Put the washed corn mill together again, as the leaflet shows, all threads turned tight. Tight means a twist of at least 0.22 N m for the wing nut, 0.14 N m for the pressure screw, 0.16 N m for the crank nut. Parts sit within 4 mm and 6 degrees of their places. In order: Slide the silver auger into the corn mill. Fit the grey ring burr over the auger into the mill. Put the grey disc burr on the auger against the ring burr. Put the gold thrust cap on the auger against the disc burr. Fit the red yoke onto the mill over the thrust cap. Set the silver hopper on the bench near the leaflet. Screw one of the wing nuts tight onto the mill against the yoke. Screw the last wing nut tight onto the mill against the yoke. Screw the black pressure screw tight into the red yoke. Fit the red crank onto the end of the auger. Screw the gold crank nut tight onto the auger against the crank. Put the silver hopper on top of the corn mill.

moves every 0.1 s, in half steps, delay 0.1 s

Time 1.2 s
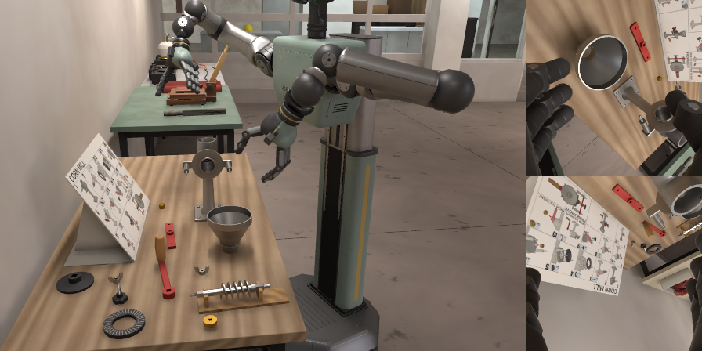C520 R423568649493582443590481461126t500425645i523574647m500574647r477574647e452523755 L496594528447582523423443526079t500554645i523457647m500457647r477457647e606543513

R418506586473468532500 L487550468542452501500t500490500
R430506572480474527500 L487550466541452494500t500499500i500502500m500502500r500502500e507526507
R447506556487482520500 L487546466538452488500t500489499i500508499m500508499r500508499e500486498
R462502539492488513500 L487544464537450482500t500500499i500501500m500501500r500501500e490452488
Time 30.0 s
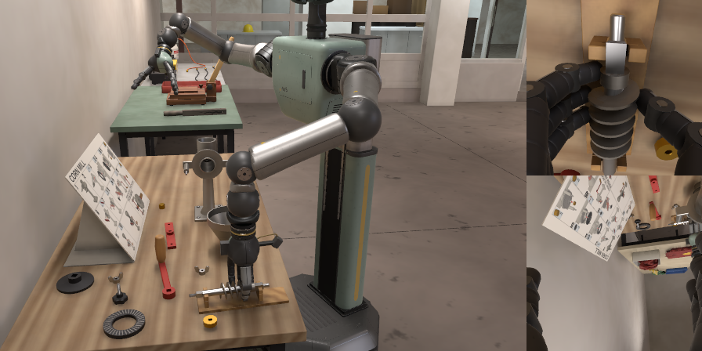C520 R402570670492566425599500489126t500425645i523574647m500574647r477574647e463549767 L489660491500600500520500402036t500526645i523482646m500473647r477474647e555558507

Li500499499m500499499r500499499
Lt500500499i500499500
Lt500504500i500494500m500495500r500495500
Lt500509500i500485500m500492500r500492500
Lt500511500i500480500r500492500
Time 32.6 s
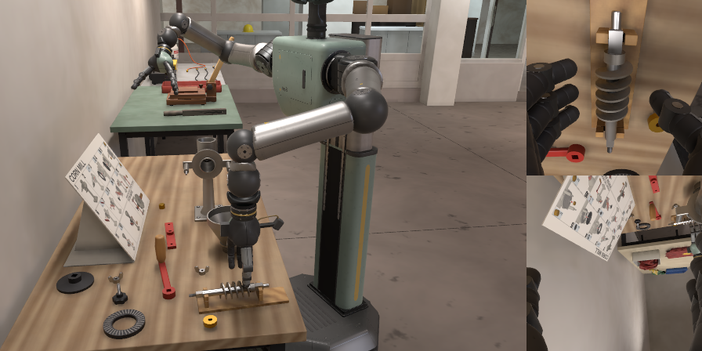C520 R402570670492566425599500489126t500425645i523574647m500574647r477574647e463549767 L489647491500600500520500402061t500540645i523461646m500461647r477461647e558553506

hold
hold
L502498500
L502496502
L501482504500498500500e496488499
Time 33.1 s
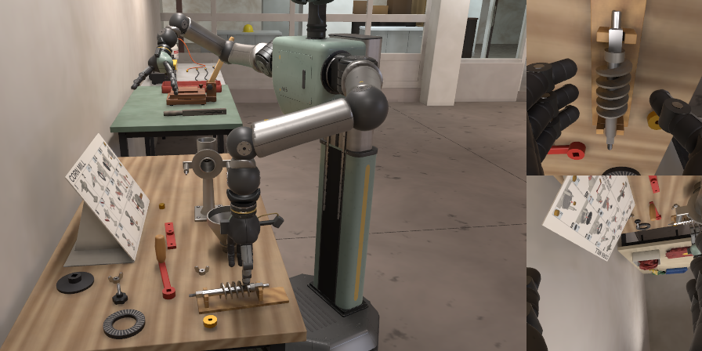C520 R402570670492566425599500489126t500425645i523574647m500574647r477574647e463549767 L490647491500600500520500402061t500540645i523461646m500461647r477461647e558551506

L501470504e496472499
Re498496500 L500462502500498502500e498468500
L498466502500496500500e494470499
L500494498e490482500
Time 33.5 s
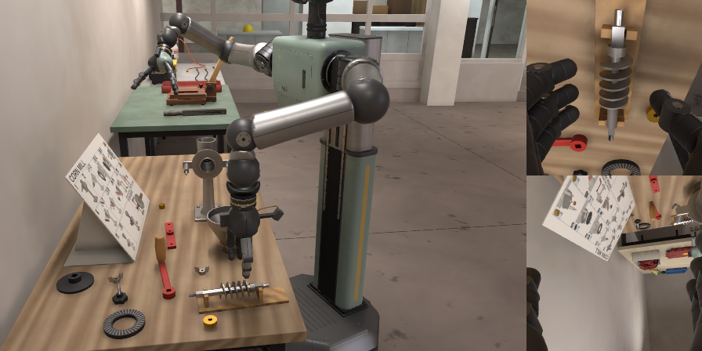C520 R402570670492566425599500489126t500425645i523574647m500574647r477574647e463549767 L489641492499600500521500402061t500540645i523461646m500461647r477461647e558546505

L500524498e486494500
L502536498e486506502
L502530500
L502518500
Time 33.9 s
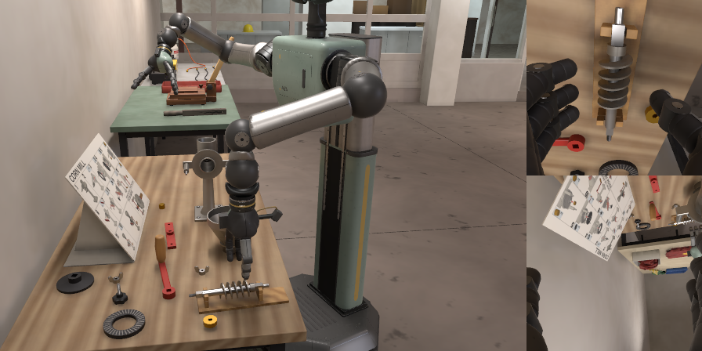C520 R402570670492566425599500489126t500425645i523574647m500574647r477574647e463549767 L489644491500600500523500403061t500540645i523461646m500461647r477461647e556544506

L502504500
hold
hold
L502508500t500498500i500502500m500502500r500502500
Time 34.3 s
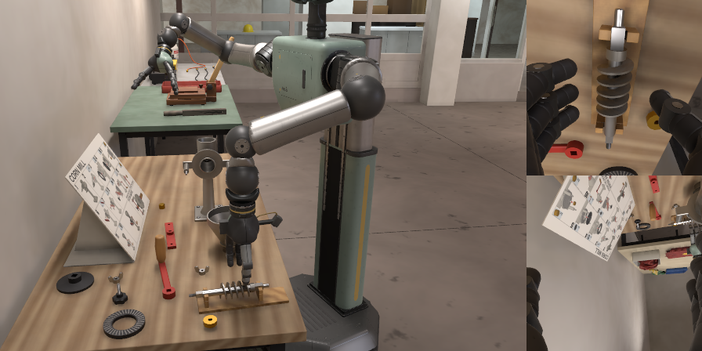C520 R402570670492566425599500489126t500425645i523574647m500574647r477574647e463549767 L489646491500600500523500403061t500540645i523461646m500461647r477461647e556545506

L502520500t500499500i500500501m500501500r500501500
L502536500t500492500i500504500m500504500r500504500
L502546500t500499500i500501500m500501500r500501500
L502546500t500497500i500502500m500502500r500502500
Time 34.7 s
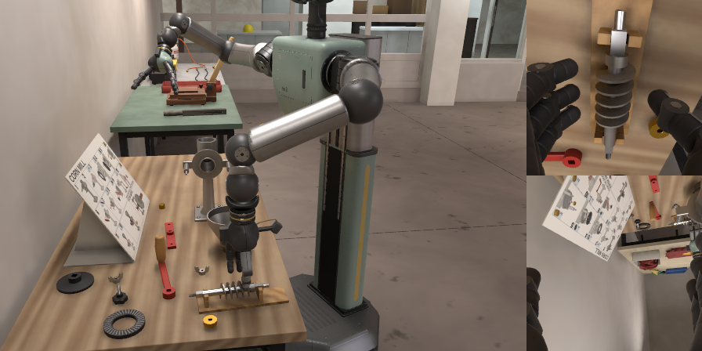C520 R402570670492566425599500489126t500425645i523574647m500574647r477574647e463549767 L489652491500600500523500403056t500537645i523463647m500463647r477463647e555547506

L502538500t500489498i500506499m500507499r500507499
L502524500t500500501i500502500m500501500r500502500
L502510500t500501500
L502504500m500498500
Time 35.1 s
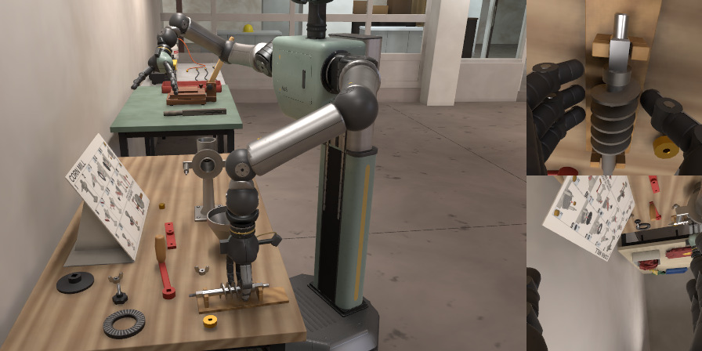C520 R402570670492566425599500489126t500425645i523574647m500574647r477574647e463549767 L489660491500600500523500403048t500533645i523466646m500467647r477467646e553551506

Lt500503500
Lr500499500
hold
Lt500498500i500502500m500502500r500502500
Lt500495500i500505500m500505500r500505500
hold
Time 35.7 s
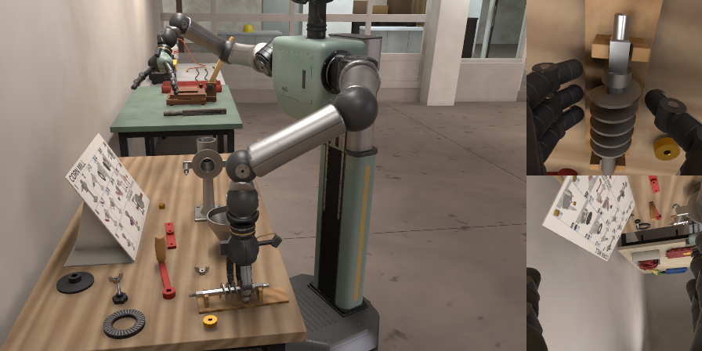C520 R402570670492566425599500489126t500425645i523574647m500574647r477574647e463549767 L489660491500600500522500403052t500536645i523466646m500466647r477466647e553552506

Lt500495500i500505500m500505500r500505500
Lt500495500i500505500m500505500r500505500
Lt500495500i500505500m500505500r500505500
Lt500495500i500505500m500505500r500505500
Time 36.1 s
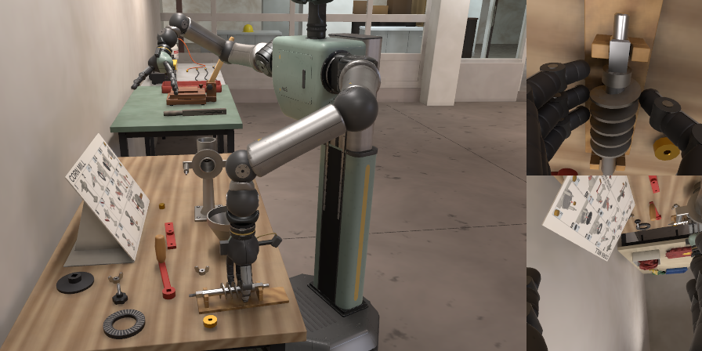C520 R402570670492566425599500489126t500425645i523574647m500574647r477574647e463549767 L489660491500600500522500403041t500530645i523472646m500472647r477472647e553552506

Lt500495500i500505500m500505500r500505500
Lt500501500i500505500m500501500r500501500
Lt500501500i500505500
Li500505500
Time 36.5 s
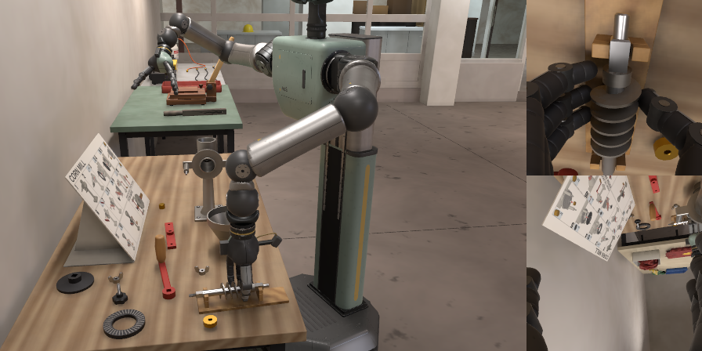C520 R402570670492566425599500489126t500425645i523574647m500574647r477574647e463549767 L489660491500600500522500403037t500529645i523478646m500474647r477474647e553552506

Li500505500
Lt500487496i500505498m500507498r500507498
Lt500476492i500509497m500513497r500513497
Lt500469487i500514495m500517495r500517495
Lt500470487i500514495m500517495r500518495
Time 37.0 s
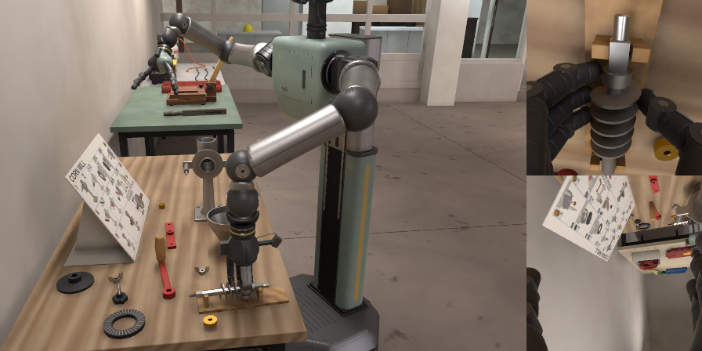C520 R402570670492566425599500489126t500425645i523574647m500574647r477574647e463549767 L489660491500600500522500403034t500526644i523482646m500475647r477475647e553552506

Lt500469485i500513495m500520493r500520493
Lt500469486
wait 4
L500494502
hold
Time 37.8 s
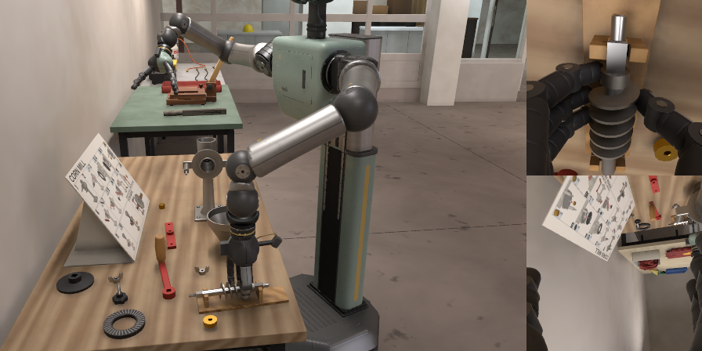C520 R402570670492566425599500489126t500425645i523574647m500574647r477574647e463549767 L489660491500600500522500403033t500525644i523483646m500475647r477475647e553552506

hold
L502496500t500475490i500509497m500518495r500517495
Lt500479493i500507498m500515496r500515496
L502488500
L502474500t500479492i500507497
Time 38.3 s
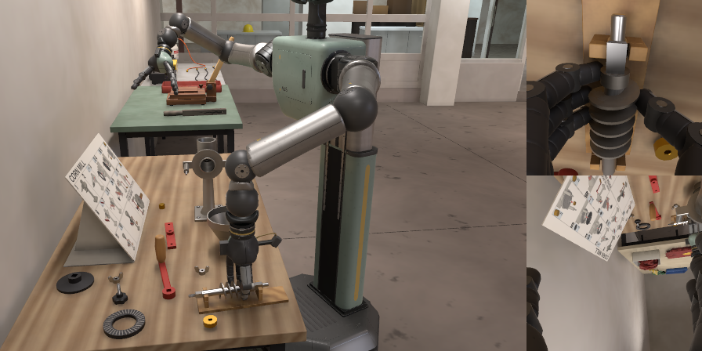C520 R402570670492566425599500489126t500425645i523574647m500574647r477574647e463549767 L489660491500600500522500403033t500525644i523483646m500475647r477475647e553552506

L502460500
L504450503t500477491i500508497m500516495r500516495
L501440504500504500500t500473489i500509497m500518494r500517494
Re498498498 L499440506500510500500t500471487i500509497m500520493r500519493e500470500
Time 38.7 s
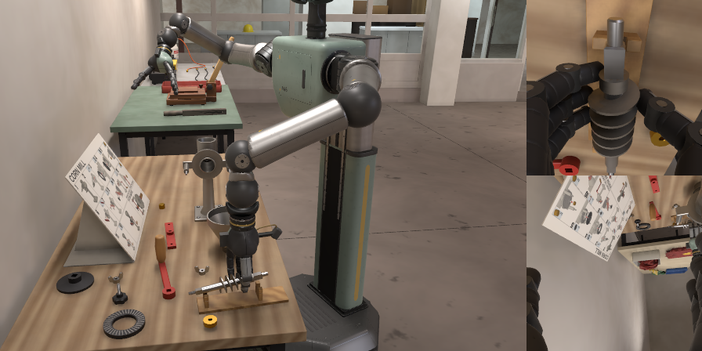C520 R402570670492566425599500489126t500425645i523574647m500574647r477574647e463549767 L489653491500600500522500403033t500525644i523484645m500475647r477475647e555549506

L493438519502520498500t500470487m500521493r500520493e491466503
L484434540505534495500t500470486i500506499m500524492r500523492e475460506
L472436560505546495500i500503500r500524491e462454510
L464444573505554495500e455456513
